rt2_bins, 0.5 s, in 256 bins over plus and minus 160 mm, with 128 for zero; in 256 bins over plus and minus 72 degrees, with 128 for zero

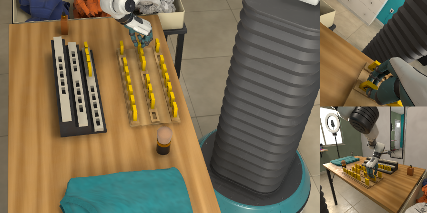R 152 -500 56, 0 -1 -100, -63 78 -1, 9, tips 15 34 125, 24 58 126, 6 57 126, -10 40 66, -21 39 59. Base. Camera 1541 267 1322, -64 -30 -71, -48 87 6

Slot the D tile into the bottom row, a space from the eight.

0 128 127 137 128 128 128 255 129 140 124 127 126 127 127 122 126 128 128 124 129 129 124 128 128 128
